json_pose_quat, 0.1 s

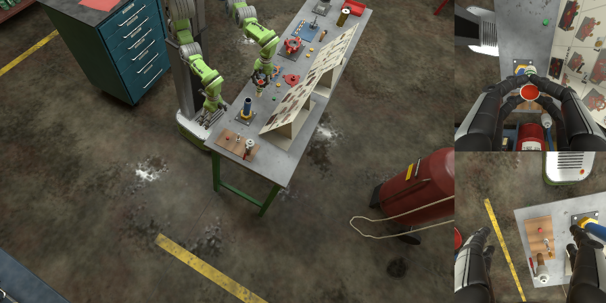R 434 -379 214, 0 0 -100, 0 100 0, 126, tips 18 -74 147, 18 74 147, -18 74 147, -18 -74 147. L 507 -87 272, 0 0 -100, 98 19 0, 0, tips 20 5 144, 18 -10 145, -18 -13 146, -18 12 146. Base. Camera 942 -933 1261, -28 38 -88, 77 64 3
{"right": {"position": [0.434, -0.379, 0.214], "rotation": [0.001, 0.000, -1.000, 0.000], "gripper": 0.126, "thumb": [0.018, -0.074, 0.147], "index": [0.018, 0.074, 0.147], "middle": [-0.018, 0.074, 0.147], "ring": [-0.018, -0.074, 0.147]}, "left": {"position": [0.507, -0.087, 0.272], "rotation": [0.000, 0.635, 0.773, 0.002], "gripper": 0.000, "thumb": [0.020, 0.005, 0.144], "index": [0.018, -0.010, 0.145], "middle": [-0.018, -0.013, 0.146], "ring": [-0.018, 0.012, 0.146]}, "base": [0.000, 0.000, 0.000]}

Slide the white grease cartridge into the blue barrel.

{"left": {"position": [0.488, -0.127, 0.284], "rotation": [-0.001, 0.635, 0.773, 0.000], "thumb": [0.019, -0.003, 0.140], "index": [0.018, 0.006, 0.138], "middle": [-0.018, 0.005, 0.138], "ring": [-0.018, -0.006, 0.137]}}
